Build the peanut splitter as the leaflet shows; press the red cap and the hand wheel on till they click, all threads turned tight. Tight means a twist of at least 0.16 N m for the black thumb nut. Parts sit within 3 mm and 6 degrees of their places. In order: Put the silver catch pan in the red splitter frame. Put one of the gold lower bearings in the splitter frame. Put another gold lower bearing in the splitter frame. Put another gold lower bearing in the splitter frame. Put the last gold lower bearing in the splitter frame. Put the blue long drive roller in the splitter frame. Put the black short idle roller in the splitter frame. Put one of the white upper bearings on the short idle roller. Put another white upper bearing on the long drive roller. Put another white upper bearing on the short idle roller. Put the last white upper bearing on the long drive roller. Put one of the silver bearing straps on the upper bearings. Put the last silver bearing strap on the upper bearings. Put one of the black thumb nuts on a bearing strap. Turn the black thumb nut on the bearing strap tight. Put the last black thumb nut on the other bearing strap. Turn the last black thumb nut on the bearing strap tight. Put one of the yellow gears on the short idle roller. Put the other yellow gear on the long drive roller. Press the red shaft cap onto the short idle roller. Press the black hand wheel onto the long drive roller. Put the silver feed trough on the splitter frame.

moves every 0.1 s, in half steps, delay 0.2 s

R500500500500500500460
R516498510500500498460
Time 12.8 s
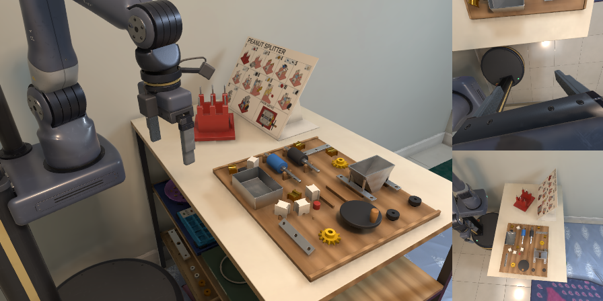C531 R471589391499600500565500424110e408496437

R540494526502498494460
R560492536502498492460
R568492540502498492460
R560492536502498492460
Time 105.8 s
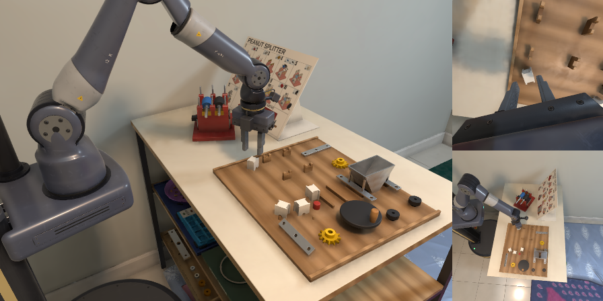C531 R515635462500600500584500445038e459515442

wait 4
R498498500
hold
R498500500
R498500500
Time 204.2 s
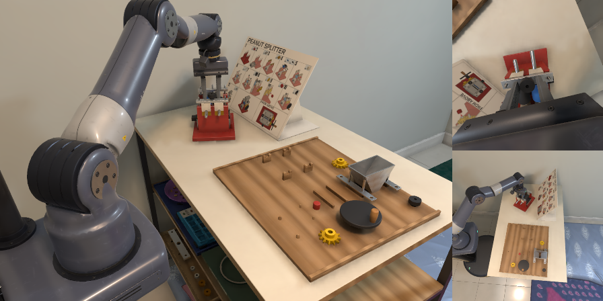C531 R484614520499600500403499478035e458537441

R500498496502394500500
R500496498502394500500
R500498498502396500500
R500496496500394500500
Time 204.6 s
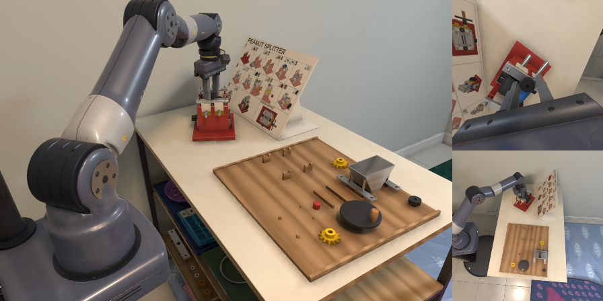C531 R484614520500600499449499414035e458537441

R500496496500394500500
R498498498502394500500
R500498498502396500500
R500498498500396500500
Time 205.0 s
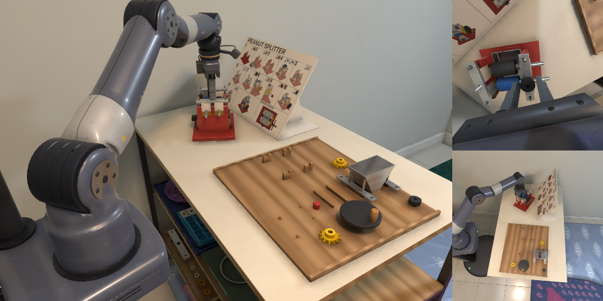C531 R484614520500600499526500404035e458537441

R500498496500396500500
R500498496502394500500
R500496496502394500500
R500496498500396500500
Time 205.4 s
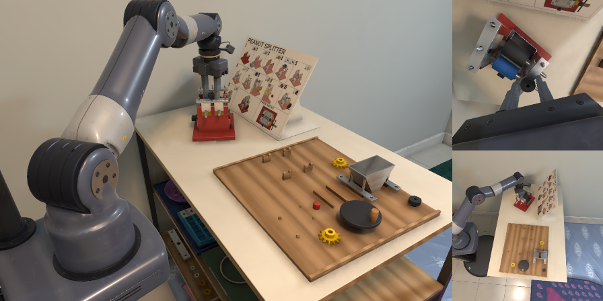C531 R484614520500600499588500452035e458537441

R500496498500396500500
R498498498502396500500
R500498496502396500500
R500498496502394500500
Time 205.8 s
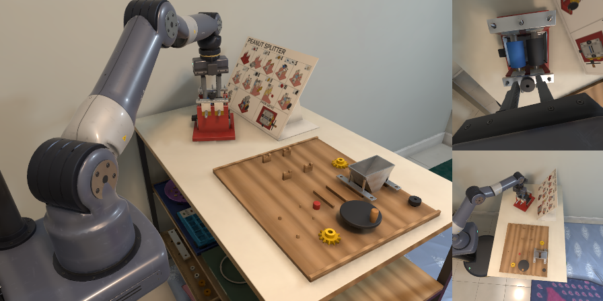C531 R484613520499600499596501530035e458537441

R500498498500394500500
R500496498500396500500
R500498498502394500500
R500496496502394500500
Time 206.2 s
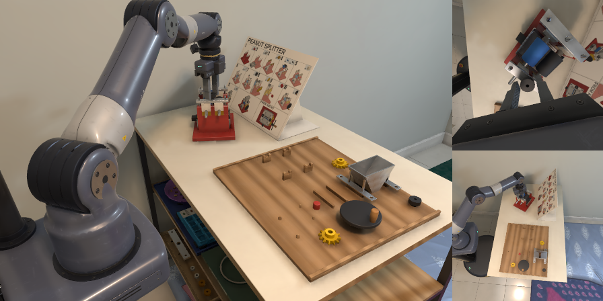C531 R484613520499600499545501589035e458537441

R500496496502396500500
R500498498502420500465
R500498498500462500500
hold
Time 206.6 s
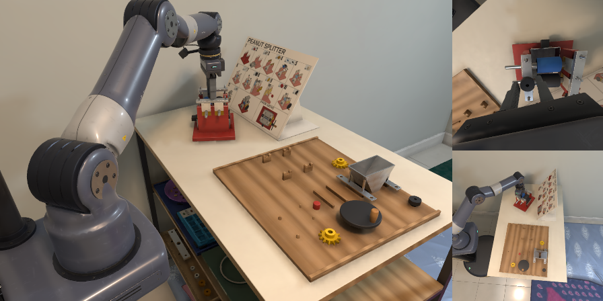C531 R484613520499600499469500595035e458537441

hold
R498498498502526500500
R498498498500568500500
R498498498500596500500
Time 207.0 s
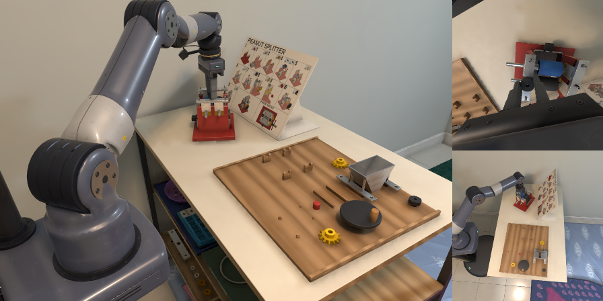C531 R484613520499600499467500594026e458537440

R498498498500604500500
R498498498498606500500
R498498498498606500500
R498498498498606500500
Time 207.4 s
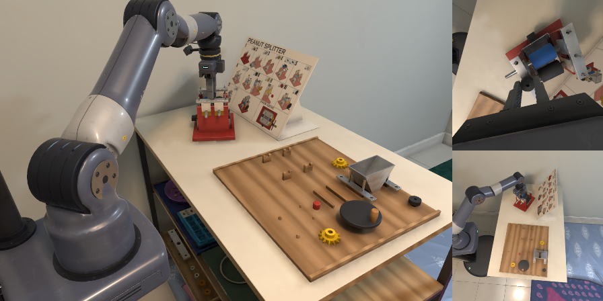C531 R484613520499600500531500595026e458537440

R498498498500606500500
R498498498500606500500
R498498498498604502500
R498498498498606502500
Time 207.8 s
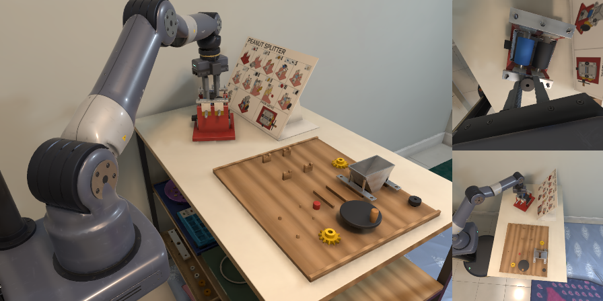C531 R484613520500600500590500543026e458536440

R498498498500608500500
R498498498500606500500
R498498498500606502500
R498498498500606500500
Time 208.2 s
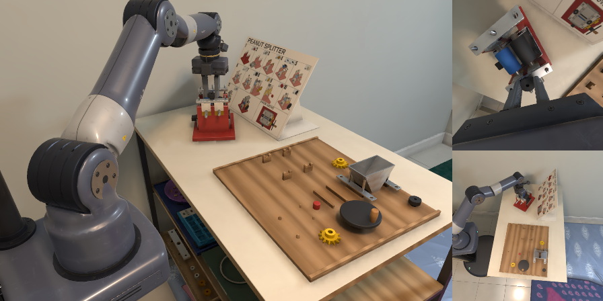C531 R484613520500600499594500465026e458537440

R498498498500604500500
R498498498500604502500
R500498498500606502500
R500498498500606500500
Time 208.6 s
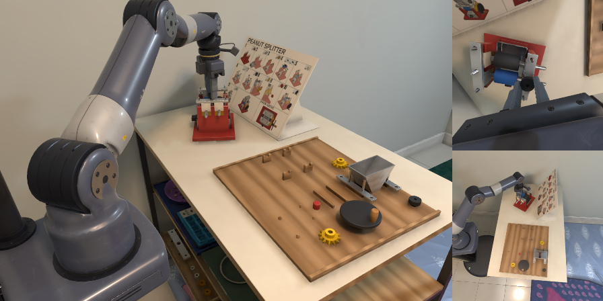C531 R484613520500600500540500408026e458537440

R498498498500606500500
R498498498500604502500
R498498498498606502500
R498498498498606502500
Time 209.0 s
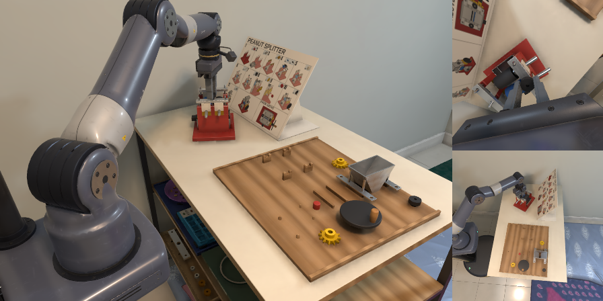C531 R484613520500600500461500408026e458536440

R498498498500606500500
R498498498500604500500
R498498498498604502500
R498498498500582502500
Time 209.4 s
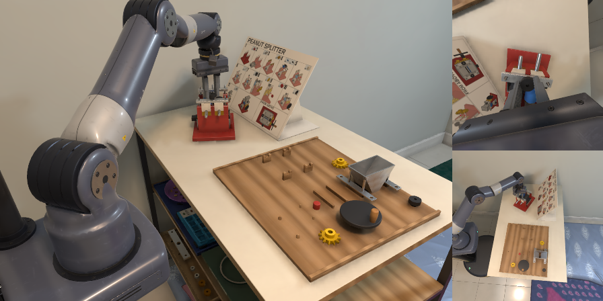C531 R484613520500600500407500464026e458536440

R498498498500538500500
hold
hold
R498498498500500502510
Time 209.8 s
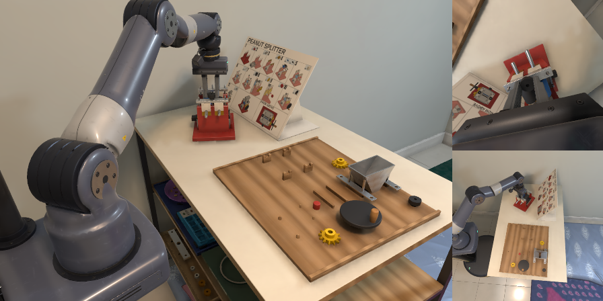C531 R484613520500600499401500510026e458537440

R498498498500500502509
hold
hold
R502498496500492500500
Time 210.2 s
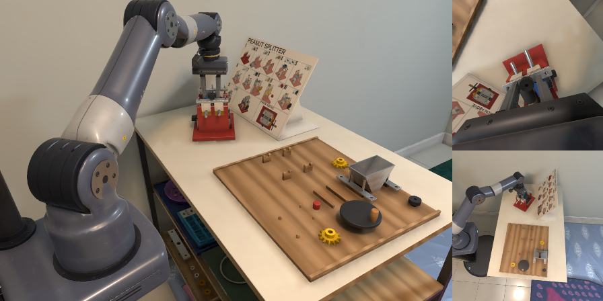C531 R483613520499600499401499511035e458537441

R502498496502456500500
R500498498502416500500
R500498498502398500500
R500498496502396500500
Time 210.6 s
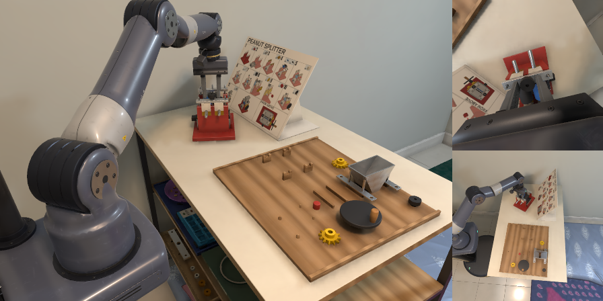C531 R484613520499600500401499487035e458537441

R500498496502394500500
R500498498500394500500
R500498498500396498500
R498498496502396500500
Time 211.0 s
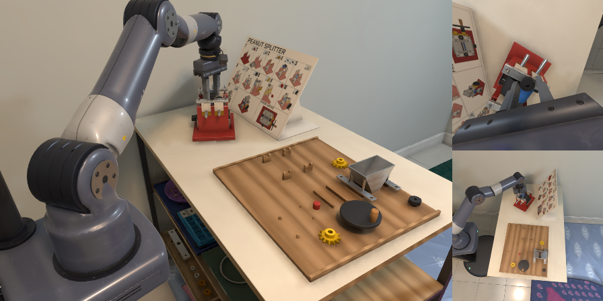C531 R484613520499600500440499420035e458537440

R498496496502394500500
R500498498502394500500
R500498498500394500500
R500498496500396500500
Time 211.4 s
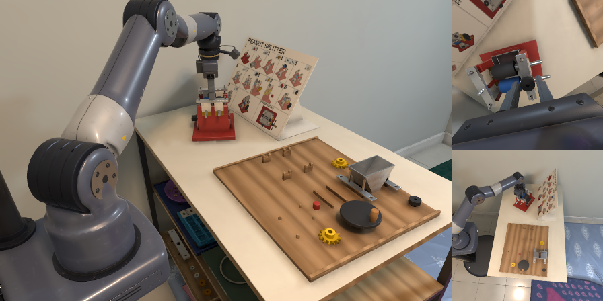C531 R484613520500600500517500401035e458537440

R500498496500396500500
R500498498502394500500
R500498498502396500500
R500498496500396500500
